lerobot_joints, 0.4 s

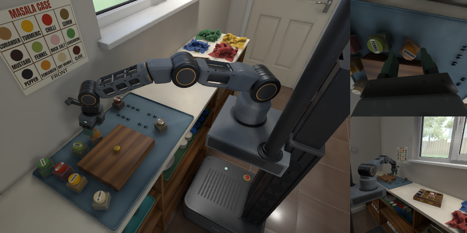R joints -36 69 40 -4 59 19, 611 389 87, 21 8 -98, 32 -95 -1, 52. Torso joints 541. Base. Camera 46 734 703, 33 -64 -69, -88 -48 2
{"j1.pos": -36.2, "j2.pos": 68.8, "j3.pos": 40.0, "j4.pos": -4.1, "j5.pos": 59.0, "j6.pos": 19.4, "grip.pos": 56, "t1.pos": 541.0, "forward.pos": 0.0, "left.pos": 0.0, "turn_left.pos": 0.0}

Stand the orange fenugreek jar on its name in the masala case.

{"j1.pos": -36.1, "j2.pos": 70.3, "j3.pos": 39.7, "j4.pos": -4.1, "j5.pos": 57.8, "j6.pos": 19.4, "grip.pos": 50, "t1.pos": 541.0, "forward.pos": 0.1, "left.pos": 0.0, "turn_left.pos": 0.0}
